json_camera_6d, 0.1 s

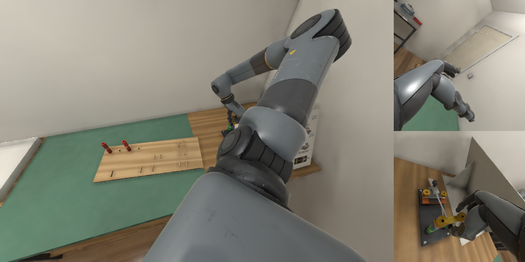R 207 -50 713, 0 68 73, 88 35 -32, 23, tips 17 20 123, 26 76 125, 6 44 74, -13 41 67. L -516 140 49, -25 -70 66, 96 -26 9, 96, tips 17 13 122, 29 -106 123, 6 -107 125, -18 -107 121. Base. Head -57 48. Camera 1478, 0 -67 -74
{"right": {"position": [0.207, -0.050, 0.713], "rotation": [0.476, -0.645, 0.598, 0.879, 0.352, -0.320], "gripper": 0.023, "thumb": [0.017, 0.020, 0.123], "index": [0.026, 0.076, 0.125], "middle": [0.006, 0.044, 0.074], "ring": [-0.013, 0.041, 0.067]}, "left": {"position": [-0.516, 0.140, 0.049], "rotation": [-0.109, -0.662, -0.742, 0.961, -0.261, 0.092], "gripper": 0.096, "thumb": [0.017, 0.013, 0.122], "index": [0.029, -0.106, 0.123], "middle": [0.006, -0.107, 0.125], "ring": [-0.018, -0.107, 0.121]}, "base": [0.000, 0.000, 0.000], "head": [-0.988, 0.832]}

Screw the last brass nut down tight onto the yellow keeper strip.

{"right": {"position": [0.210, -0.041, 0.703], "rotation": [0.476, -0.647, 0.595, 0.879, 0.353, -0.320], "gripper": 0.025, "thumb": [0.017, 0.020, 0.123], "index": [0.027, 0.077, 0.126], "middle": [0.006, 0.044, 0.074], "ring": [-0.013, 0.040, 0.066]}, "left": {"position": [-0.517, 0.142, 0.048], "rotation": [-0.110, -0.660, -0.743, 0.961, -0.263, 0.091], "gripper": 0.096, "thumb": [0.017, 0.013, 0.122], "index": [0.029, -0.106, 0.123], "middle": [0.006, -0.107, 0.125], "ring": [-0.018, -0.107, 0.121]}, "base": [0.000, 0.000, -0.001], "head": [-0.986, 0.831]}
